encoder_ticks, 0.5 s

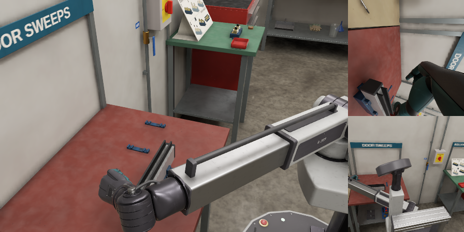R joints -54 97 317 -63 -104 23, 622 484 199, -3 -81 -59, 100 -3 0, 39, tips 15 8 122, 15 87 123, 7 36 86, -8 31 79, -18 32 71. Torso joints 582. Base. Camera 322 1009 834, 25 -79 -56, -95 -30 0
1436,3153,317,1336,859,2315,39,15,8,122,15,87,123,7,36,86,-8,31,79,-18,32,71,582,0,0,2048

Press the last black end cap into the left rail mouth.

done
